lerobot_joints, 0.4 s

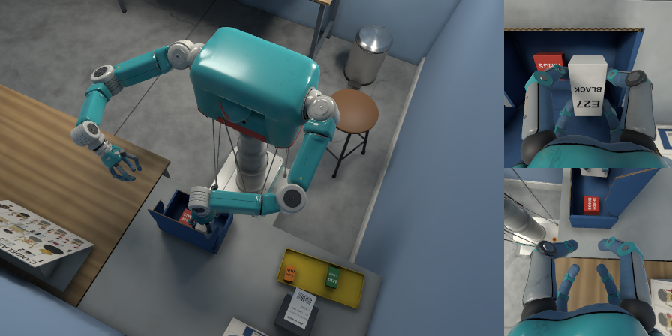R joints 42 60 -26 96 104 -83 75, 473 -260 202, 2 64 -76, 77 -50 -40, 44, tips 0 -29 123, 28 0 123, 0 29 123, -29 0 123. L joints 73 21 -63 78 73 -94 25, 483 43 111, -1 0 -100, -74 67 0, 60, tips 0 36 123, 37 0 123, 0 -37 123, -37 0 123. Torso joints 443. Base. Camera 806 362 1435, -40 -18 -90, -45 89 2
{"right_j1.pos": 42.5, "right_j2.pos": 60.1, "right_j3.pos": -25.9, "right_j4.pos": 96.4, "right_j5.pos": 104.5, "right_j6.pos": -82.8, "right_j7.pos": 74.9, "right_grip.pos": 35, "right_thumb_x.pos": 0.0, "right_thumb_y.pos": -28.6, "right_thumb_z.pos": 123.1, "right_index_x.pos": 28.3, "right_index_y.pos": 0.0, "right_index_z.pos": 123.3, "right_middle_x.pos": 0.0, "right_middle_y.pos": 28.8, "right_middle_z.pos": 123.3, "right_ring_x.pos": -28.6, "right_ring_y.pos": 0.0, "right_ring_z.pos": 122.9, "left_j1.pos": 73.2, "left_j2.pos": 21.4, "left_j3.pos": -62.5, "left_j4.pos": 78.2, "left_j5.pos": 73.0, "left_j6.pos": -94.5, "left_j7.pos": 25.2, "left_grip.pos": 48, "left_thumb_x.pos": 0.0, "left_thumb_y.pos": 36.4, "left_thumb_z.pos": 122.8, "left_index_x.pos": 37.5, "left_index_y.pos": 0.0, "left_index_z.pos": 122.8, "left_middle_x.pos": 0.0, "left_middle_y.pos": -37.2, "left_middle_z.pos": 122.7, "left_ring_x.pos": -36.8, "left_ring_y.pos": 0.0, "left_ring_z.pos": 122.6, "t1.pos": 443.4, "forward.pos": 0.0, "left.pos": 0.0, "turn_left.pos": 0.0}

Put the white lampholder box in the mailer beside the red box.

{"right_j1.pos": 42.4, "right_j2.pos": 60.1, "right_j3.pos": -25.9, "right_j4.pos": 96.4, "right_j5.pos": 104.6, "right_j6.pos": -82.8, "right_j7.pos": 74.9, "right_grip.pos": 35, "right_thumb_x.pos": 0.0, "right_thumb_y.pos": -28.8, "right_thumb_z.pos": 123.2, "right_index_x.pos": 28.7, "right_index_y.pos": 0.0, "right_index_z.pos": 123.4, "right_middle_x.pos": 0.0, "right_middle_y.pos": 28.7, "right_middle_z.pos": 123.4, "right_ring_x.pos": -28.9, "right_ring_y.pos": 0.0, "right_ring_z.pos": 123.0, "left_j1.pos": 68.3, "left_j2.pos": 18.8, "left_j3.pos": -65.7, "left_j4.pos": 73.7, "left_j5.pos": 68.4, "left_j6.pos": -88.7, "left_j7.pos": 22.7, "left_grip.pos": 36, "left_thumb_x.pos": 0.0, "left_thumb_y.pos": 28.3, "left_thumb_z.pos": 120.7, "left_index_x.pos": 24.3, "left_index_y.pos": 0.0, "left_index_z.pos": 120.2, "left_middle_x.pos": 0.0, "left_middle_y.pos": -24.2, "left_middle_z.pos": 120.1, "left_ring_x.pos": -24.7, "left_ring_y.pos": 0.0, "left_ring_z.pos": 120.1, "t1.pos": 443.3, "forward.pos": 0.2, "left.pos": 0.0, "turn_left.pos": 0.0}
